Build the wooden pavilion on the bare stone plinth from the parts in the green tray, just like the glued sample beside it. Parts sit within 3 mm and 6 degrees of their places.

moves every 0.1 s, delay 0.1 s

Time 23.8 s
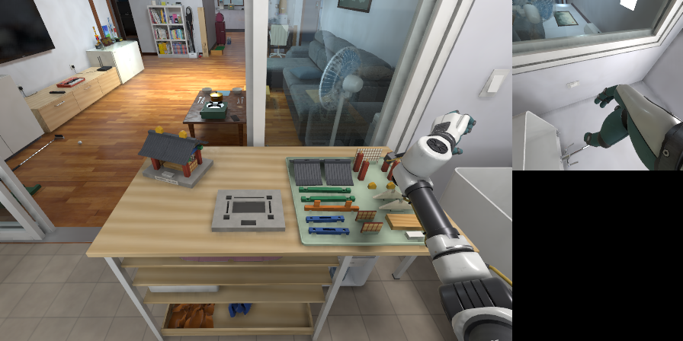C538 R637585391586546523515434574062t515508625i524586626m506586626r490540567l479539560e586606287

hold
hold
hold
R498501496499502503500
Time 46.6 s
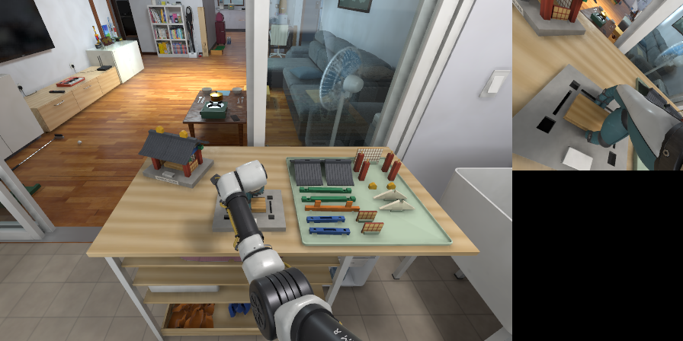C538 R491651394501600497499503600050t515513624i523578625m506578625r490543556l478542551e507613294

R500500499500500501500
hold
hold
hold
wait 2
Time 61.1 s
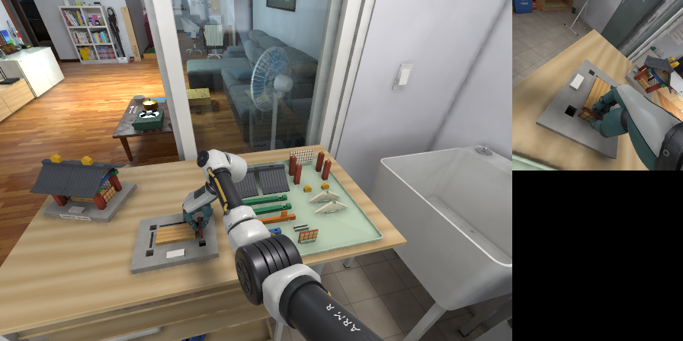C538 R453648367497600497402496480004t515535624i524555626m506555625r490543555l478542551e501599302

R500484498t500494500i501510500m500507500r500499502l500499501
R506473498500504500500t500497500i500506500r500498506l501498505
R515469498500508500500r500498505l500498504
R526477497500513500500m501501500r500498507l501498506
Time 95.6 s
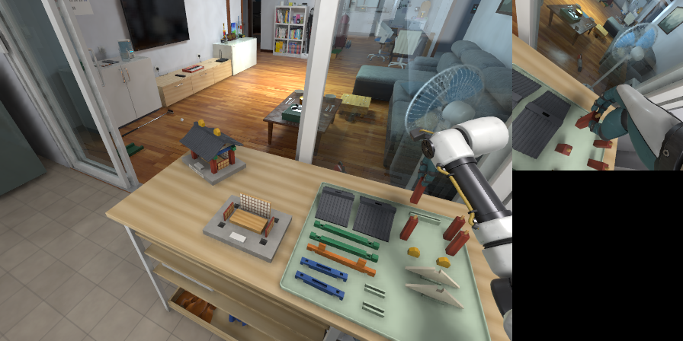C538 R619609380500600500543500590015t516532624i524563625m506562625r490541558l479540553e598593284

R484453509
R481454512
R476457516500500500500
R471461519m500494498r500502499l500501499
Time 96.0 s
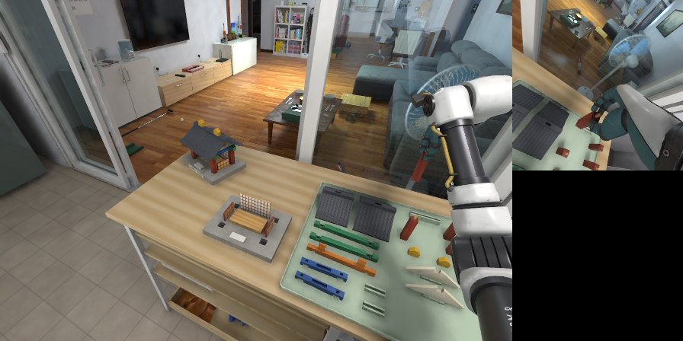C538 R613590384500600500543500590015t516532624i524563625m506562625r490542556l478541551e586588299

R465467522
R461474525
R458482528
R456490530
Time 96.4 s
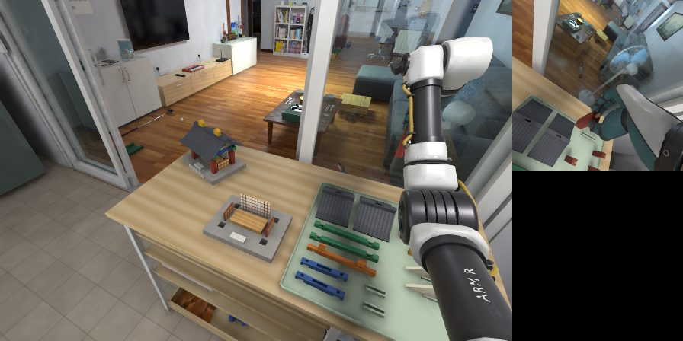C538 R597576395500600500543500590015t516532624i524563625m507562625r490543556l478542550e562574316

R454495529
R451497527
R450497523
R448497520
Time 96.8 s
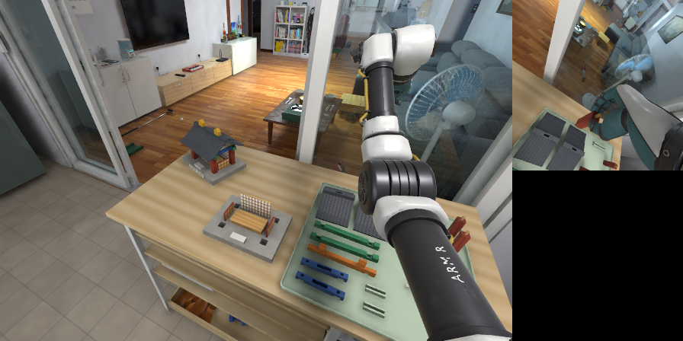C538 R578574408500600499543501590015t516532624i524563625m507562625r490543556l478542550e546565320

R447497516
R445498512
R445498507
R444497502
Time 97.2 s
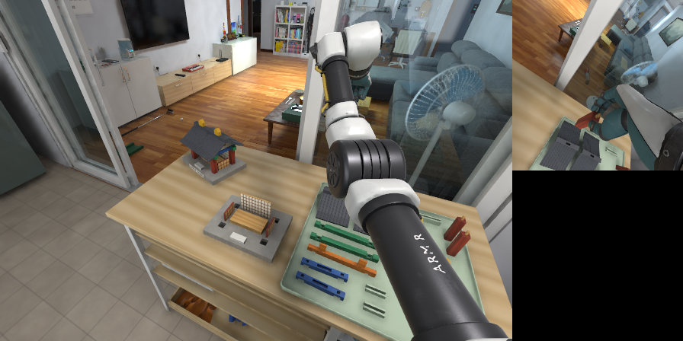C538 R555574415500600500543500590015t516532624i524563625m507562625r490543556l478542550e533558321

R444497497
R444498493
R445498488
R445498485
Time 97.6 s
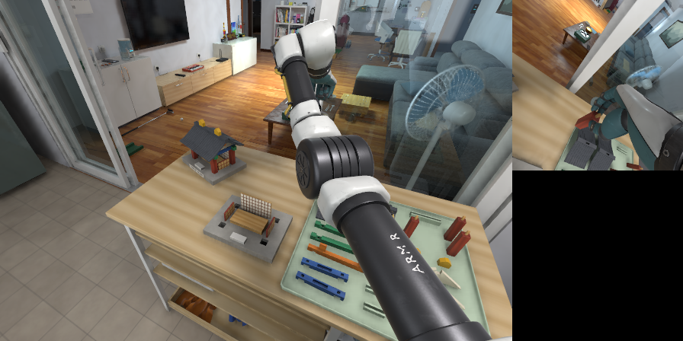C538 R534574415500600500543500590015t516532624i524563625m507562625r490543556l478542550e523558320

R446498481
R448500479
R451504478
R454511480
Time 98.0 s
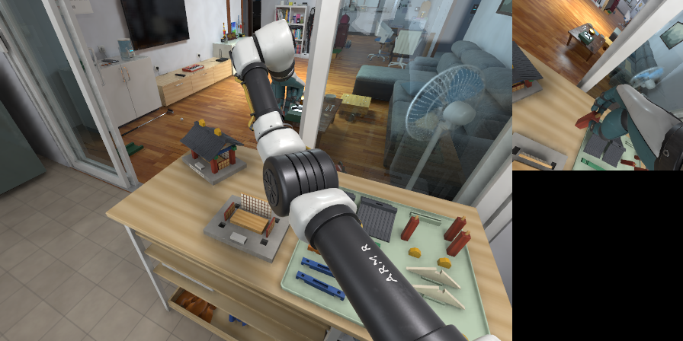C538 R512574408500600500543500590015t516532624i524563625m507562625r490543556l478542550e511564316

R459518482
R464523484
R471528486
R475531488
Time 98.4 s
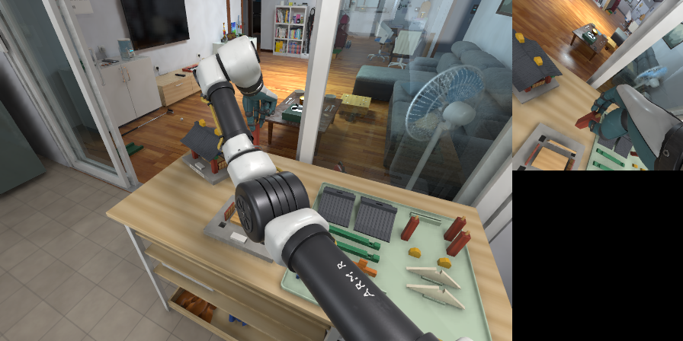C538 R494581401500600500543500590015t516532624i524563625m507562625r490543556l478542550e501572311

R480532491
R484532492500501500500
R487532494
R490532495
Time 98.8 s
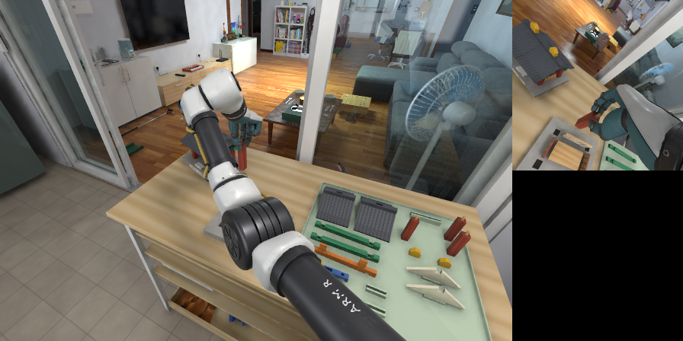C538 R485597397500600500544500590015t516532624i524563625m507562625r490543556l478542550e496584305

R492531495
R493531495
R494530496
R496529497
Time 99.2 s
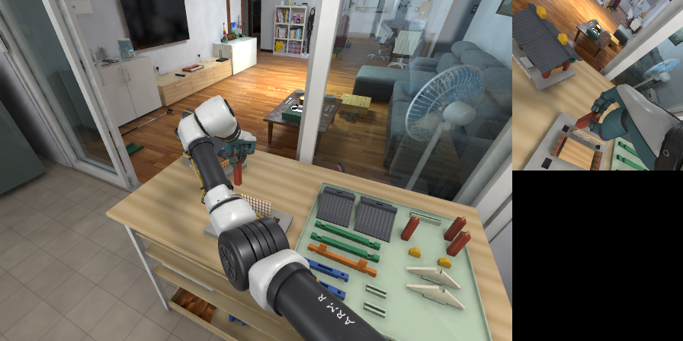C538 R481612396500600500544500590015t516532624i524563625m507562625r490543556l478542550e495591302

R497528498
R498527498
R498526498
R499524498
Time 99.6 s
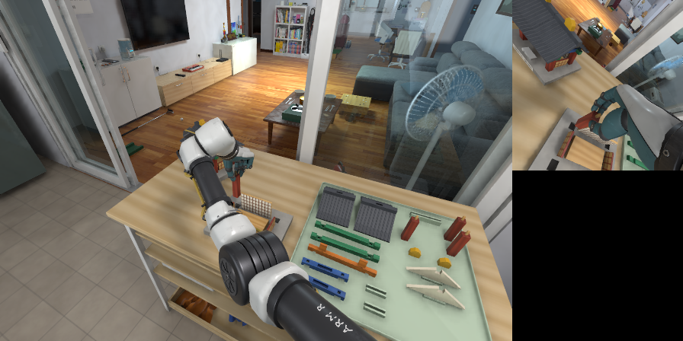C538 R480624396500600500544500590015t516532624i524563625m507562625r490543556l478542550e495596299

R499520498
R499515499
R499508499
hold
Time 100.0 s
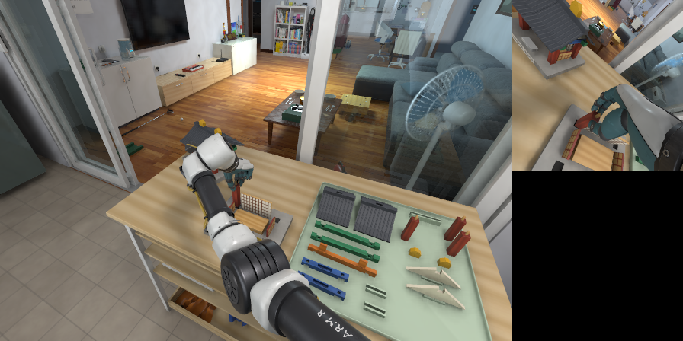C538 R480633396500600500544500590015t516532624i524563625m507562625r490543556l478542550e496598299

hold
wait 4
R500496498501498500500
R500493497502496500500
R499492497503495500500
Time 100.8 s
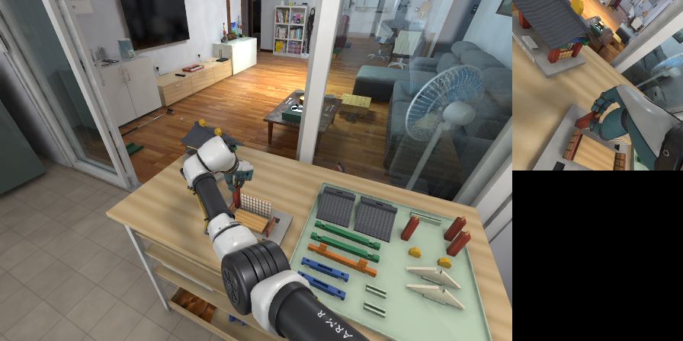C538 R480633395500600501542499591015t516532624i524563625m507562625r490543556l478542550e496600298

R499493497503495500500
hold
hold
hold
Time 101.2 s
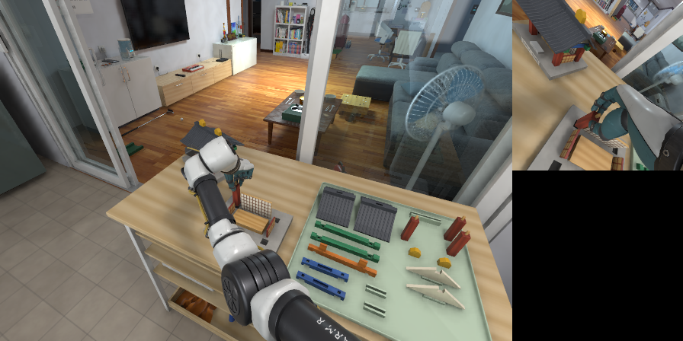C538 R480631395500600504538497593015t516532624i524563625m507562625r490543556l478542550e496602296

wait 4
R500498499500499500500
R499499499
R499501499
R499502499
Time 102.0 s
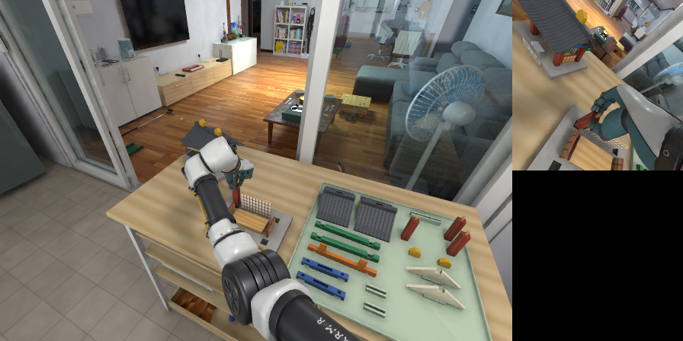C538 R480631395500600503537497593015t516532624i524563625m507562625r490543556l478542550e496602296

R500503499
R500503498
R500503498t500509498i499495499
R499503499
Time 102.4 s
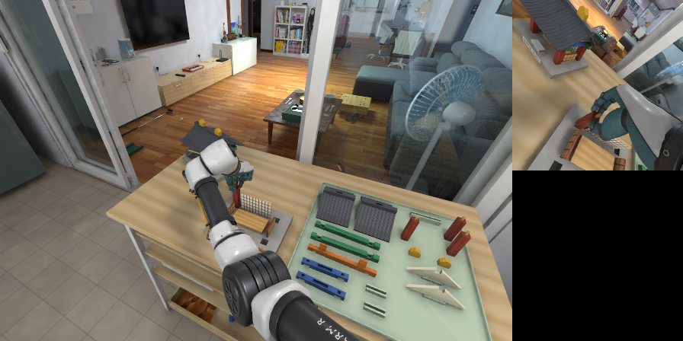C538 R480633395500600503537497593015t516532624i524563625m507562625r490543556l478542550e496603296

R499504499
R500504499
R500504498
R499502498
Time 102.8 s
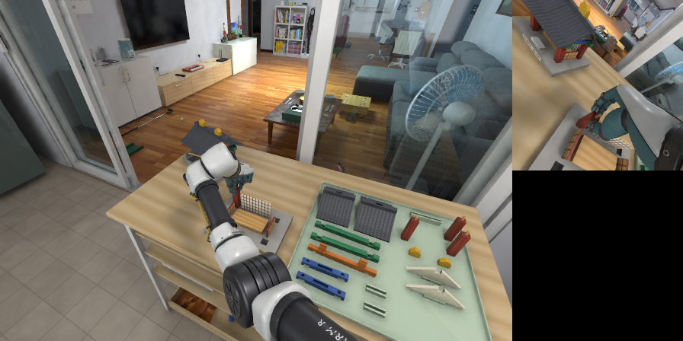C538 R480636395500600503537497593016t516531624i524563625m507561625r490543556l478542550e497603296

hold
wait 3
R500498499t500506498i499497499m500497499
Rt500501500i500499500m500499500
R500497499t500498500i500502500m500502500
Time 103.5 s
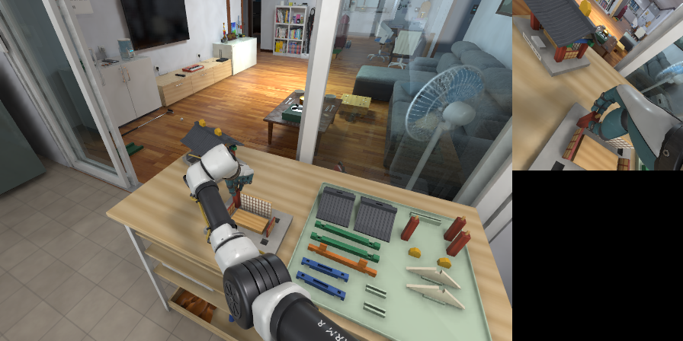C538 R480636395500600503537497593016t516531624i523563625m507562625r490543556l478542550e497604296

Rt500496500i500504500m500504500
R499493499t500495500i500506500m500507500r500499501l500499501
R499487498t500495500m500506500r500499502l501497503
R499477498t500497500r500498506l500498504
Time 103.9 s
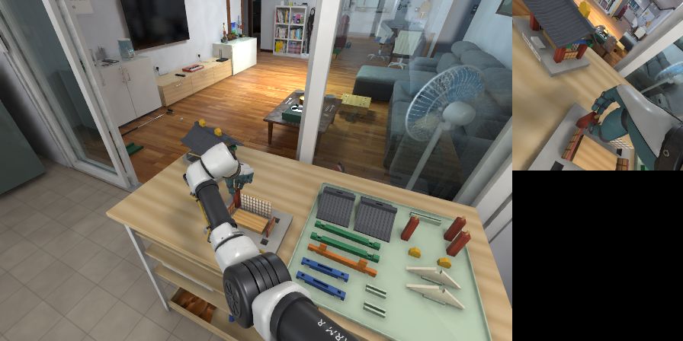C538 R480635395500600503537497593025t515526624i523567625m507567626r490543556l478542551e497603296

R499471499m500501500r500499504l501498506
R499473499r500498507
R499482498r500499505l501500504
Rr500499504
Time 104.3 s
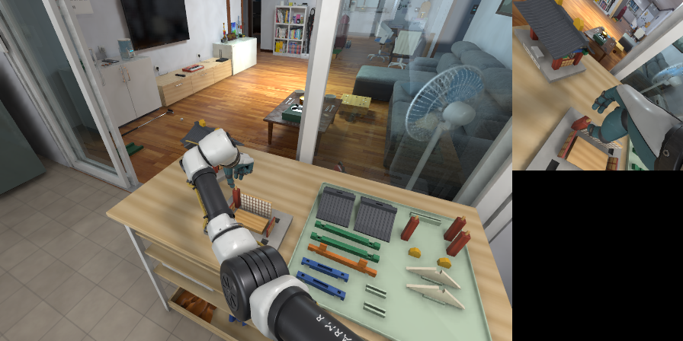C538 R480625395500600504537497593029t515525624i524569625m507569626r490540563l478539557e496600297

R499496499r500500502l500500502
hold
hold
hold
B492497496
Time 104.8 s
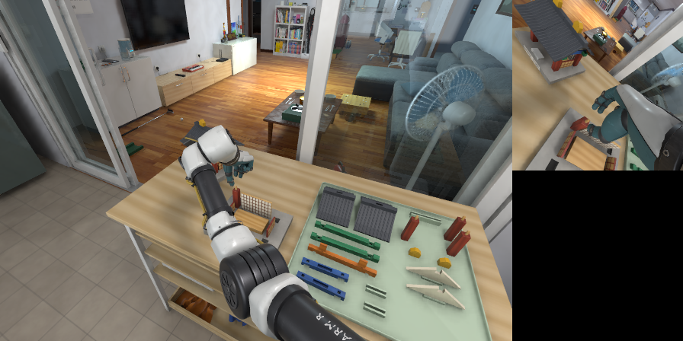C538 R480624395500600503537497593029t515524624i524569625m507569626r490540566l478539559e495599297

B479491490
B467485484
B461483481
B460483481
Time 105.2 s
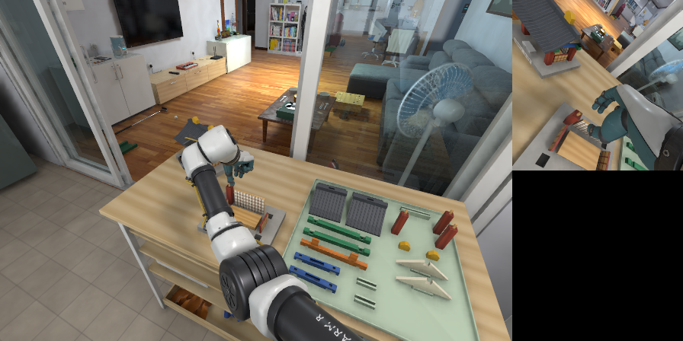C539 R481624394500600503537497593029t515524624i524569625m507569626r490540566l478539559e499600293

B468486485
B481491491
hold
hold
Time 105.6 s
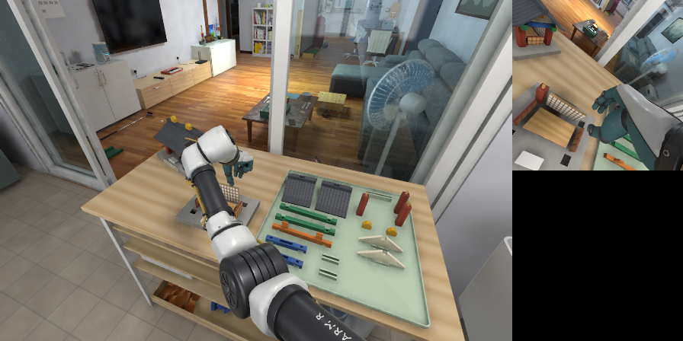C538 R479623396499600504537496593029t515524624i524569625m507569626r490540566l478539559e493599300

hold
hold
hold
hold
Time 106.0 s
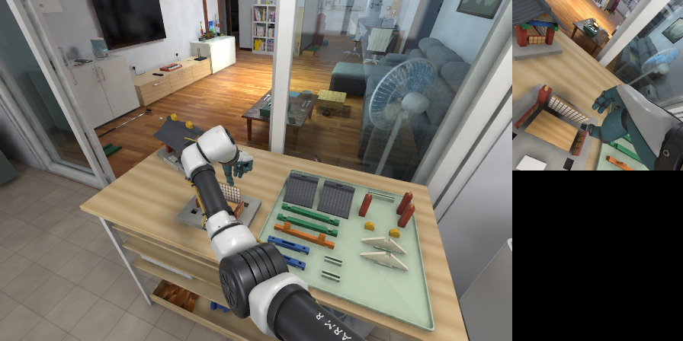C538 R480624395500600503537497593029t515524624i524569625m507569626r490540566l478539559e496599296

hold
hold
hold
hold
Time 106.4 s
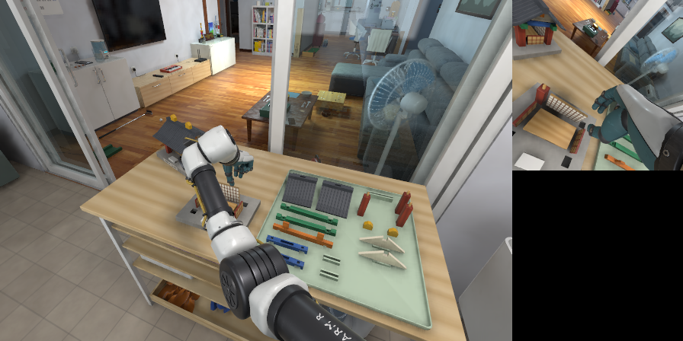C538 R480624395500600503537497593029t515524624i524569625m507569626r490540566l478539559e495599298

R506498498
R516498498
R530499498
R542499498
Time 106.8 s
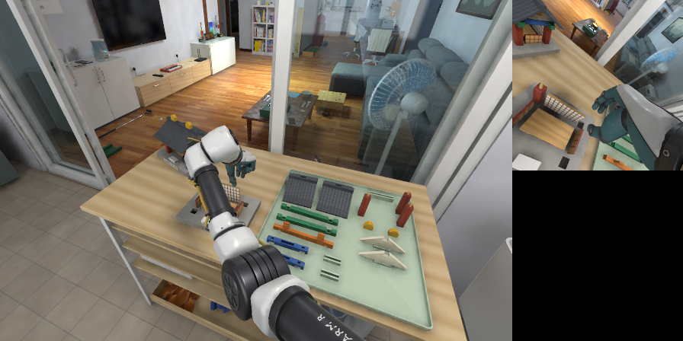C538 R483624395500600504537497593029t515524624i524569625m507569626r490540566l478539559e497601297

R550498498
R554498498499500500500
R556498497
R555498497
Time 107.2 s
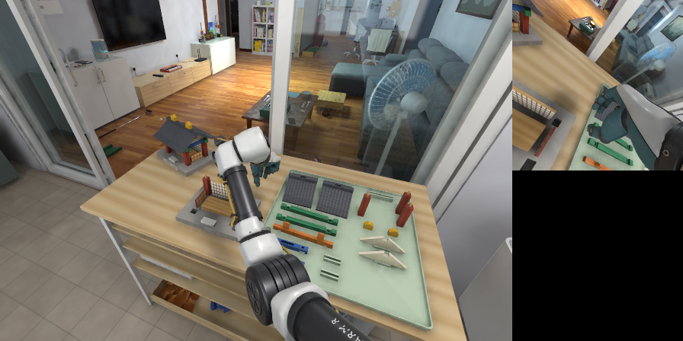C538 R503624395499600503537497593029t515524624i524569625m507569626r490540566l478539559e508609298

R554498498
R555498498
R555498498499501500500
R555498498t500499500i500501500m500501500
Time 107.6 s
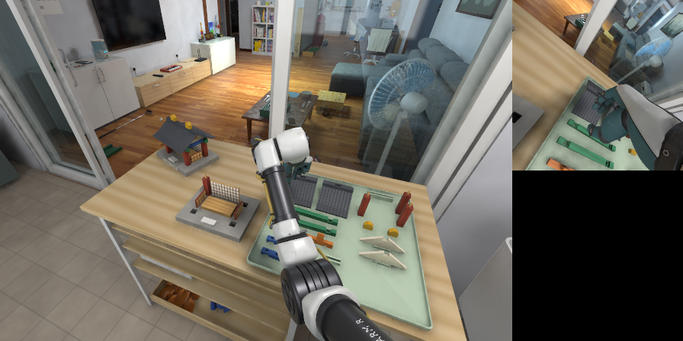C538 R530624394499600503537498593029t515524624i524569625m507569626r490540566l478539559e528614300

R556498498
R555498498
R555497498
R554497498
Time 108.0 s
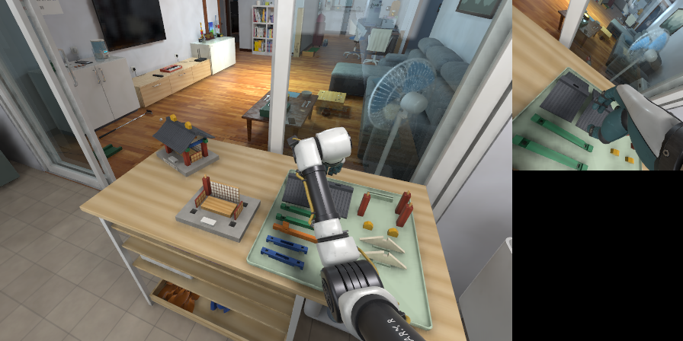C538 R551624394499600502537499593031t515524624i524570625m507570626r490540566l478539559e543615300

R555497498500501499500
R555498497
R555498497
R555498498500500500500m500501500
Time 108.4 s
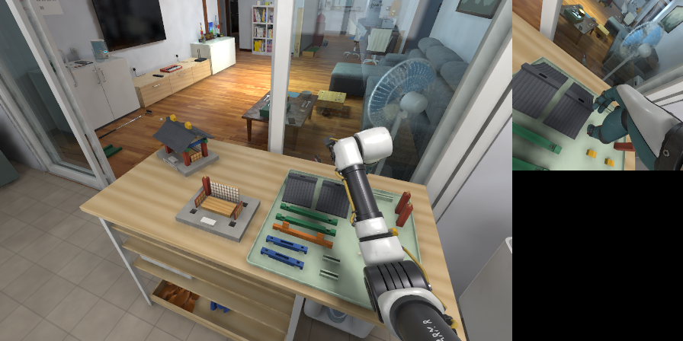C538 R578624393500600501538499592031t515524624i524570625m507570626r490540566l478539559e567610297

R555498498
R555498498
R555498497500501500500
R554498498t500499500i500501500
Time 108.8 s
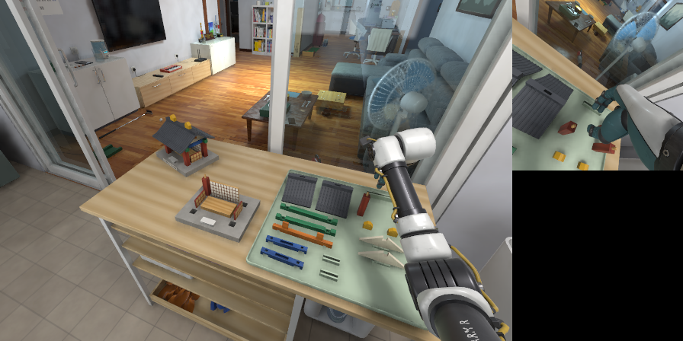C538 R602624393500600501538500592032t515524624i524570625m507571626r490540566l478539559e579602295

R549502498500500499500
R541508498500500499500
R525512498
R509512498
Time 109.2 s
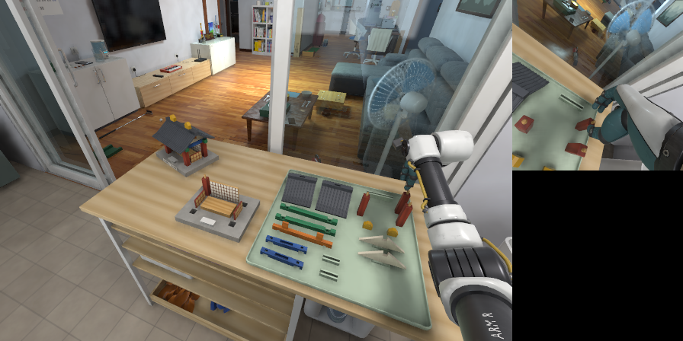C538 R622627393499600500539500592033t515523624i524571625m507571626r490540566l478539559e583596297

R500507498
hold
hold
hold
